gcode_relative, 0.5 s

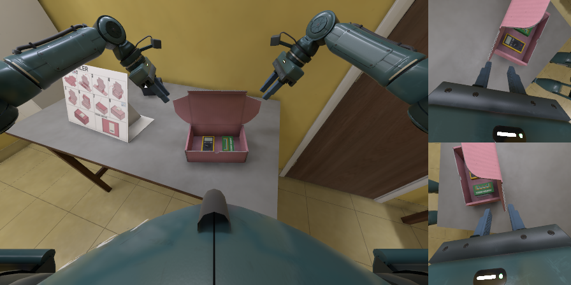R 590 -185 1083, 8 46 -88, 100 -1 9, 36. L 580 176 1074, 7 -46 -89, -98 -20 3, 36. Base. Head 0 48. Camera 109 0 1345, 67 0 -74, 0 -100 0

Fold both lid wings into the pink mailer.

T1 G91 G1 X11.7 Y-4.6 Z-9.0 A0.6 B5.7 C0.0 S36.2
T2 G91 G1 X20.6 Y-0.3 Z0.1 A-0.6 B-0.2 C-9.0 S35.8
